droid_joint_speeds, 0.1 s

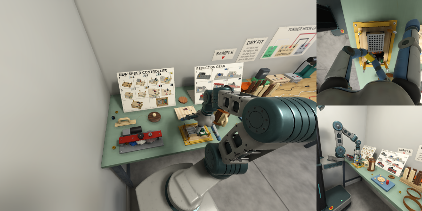R joints 82 -62 -12 141 0 50 37, 294 -245 85, 0 0 -100, 53 -85 0, 25, tips 0 -21 158, 117 0 145, 0 23 157, -117 0 145. Torso joints 575. Base. Camera 15 133 699, 65 -26 -71, -37 -93 0

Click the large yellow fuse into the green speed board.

[0.14, 0.18, -0.06, -0.27, 0.00, 0.36, 0.59, 0.94, 0.000, 0.000, 0.000, 0.000, 0.000, 0.000, 0.000, 0.000, 0.000, 0.000, 0.000, 0.000, -0.004, 0.000, 0.000, 0.00]
